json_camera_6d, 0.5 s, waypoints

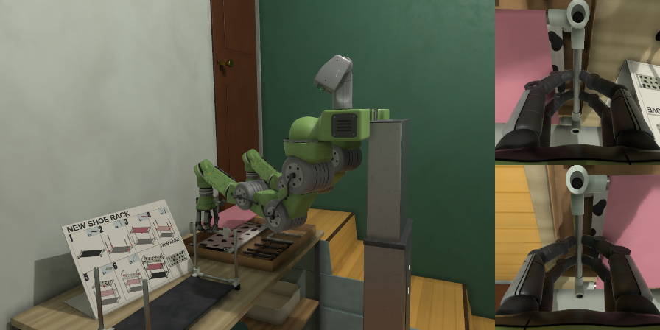R 28 213 1901, 2 99 14, -45 13 -88, 3, tips 18 -7 145, 18 12 145, -18 12 146, -18 -7 145. L -165 271 1529, 3 99 14, -46 14 -88, 3, tips 18 7 145, 18 -12 145, -18 -11 145, -18 8 145. Base. Camera 1373, -3 -99 -14
{"right": {"position": [0.028, 0.213, 1.901], "rotation": [0.890, 0.040, -0.454, -0.455, 0.132, -0.881], "gripper": 0.003, "thumb": [0.018, -0.007, 0.145], "index": [0.018, 0.012, 0.145], "middle": [-0.018, 0.012, 0.146], "ring": [-0.018, -0.007, 0.145]}, "left": {"position": [-0.165, 0.271, 1.529], "rotation": [0.888, 0.036, -0.458, -0.458, 0.143, -0.877], "gripper": 0.003, "thumb": [0.018, 0.007, 0.145], "index": [0.018, -0.012, 0.145], "middle": [-0.018, -0.011, 0.145], "ring": [-0.018, 0.008, 0.145]}, "base": [0.000, 0.000, 0.000]}

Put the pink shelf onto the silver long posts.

{"right": {"position": [0.028, 0.203, 1.901], "rotation": [0.889, 0.039, -0.456, -0.457, 0.137, -0.879], "gripper": 0.000, "thumb": [0.018, 0.025, 0.122], "index": [0.018, -0.034, 0.109], "middle": [-0.018, -0.034, 0.110], "ring": [-0.018, 0.034, 0.112]}, "left": {"position": [-0.167, 0.262, 1.526], "rotation": [0.889, 0.033, -0.457, -0.457, 0.137, -0.879], "gripper": 0.000, "thumb": [0.018, -0.023, 0.124], "index": [0.018, 0.033, 0.110], "middle": [-0.018, 0.033, 0.111], "ring": [-0.018, -0.034, 0.111]}, "base": [0.000, 0.000, 0.000]}
